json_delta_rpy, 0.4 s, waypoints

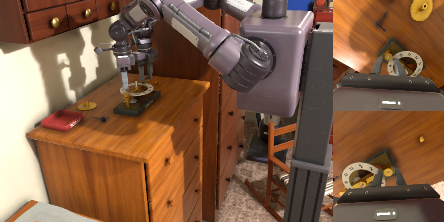R 597 -130 89, 0 0 -100, -33 -94 0, 34. L 584 49 124, 0 0 -100, 63 -78 0, 34. Base. Camera -125 1020 574, 43 -79 -43, -89 -46 -4

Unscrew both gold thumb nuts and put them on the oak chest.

{"right": {"position": {"x": 0.4, "y": -0.1, "z": -0.2}}, "left": {"position": {"x": -0.9, "y": -0.3, "z": -35.5}, "rotation": {"roll": 0.0, "pitch": 0.1, "yaw": 0.5}}, "base": {"forward": 0.0, "left": 0.1, "turn_left": 0.0}}
